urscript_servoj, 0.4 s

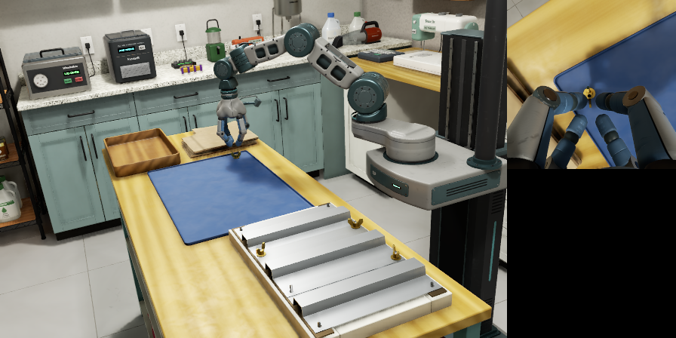R joints 77 -33 43 71 -1 66 -61, 446 -493 73, 0 1 -100, 95 30 0, 24, tips 0 -21 157, 21 0 157, 0 21 157, -22 0 157. Torso joints 581. Base. Camera 953 1156 650, -30 -88 -37, -93 36 -9
servoj([1.3389, -0.5734, 0.7516, 1.2417, -0.0129, 1.1523, -1.0595])
rq_move(218)
set_thumb([0.000, -0.021, 0.157])
set_index([0.021, 0.000, 0.157])
set_middle([0.000, 0.021, 0.157])
set_ring([-0.022, 0.000, 0.157])
set_torso([0.581])
set_base([0.000, 0.000, 0.0000])

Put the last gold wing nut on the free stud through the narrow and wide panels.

servoj([1.3518, -0.5856, 0.7814, 1.2515, -0.0019, 1.1047, -1.1634])
set_middle([0.000, 0.021, 0.158])
set_ring([-0.021, 0.000, 0.157])
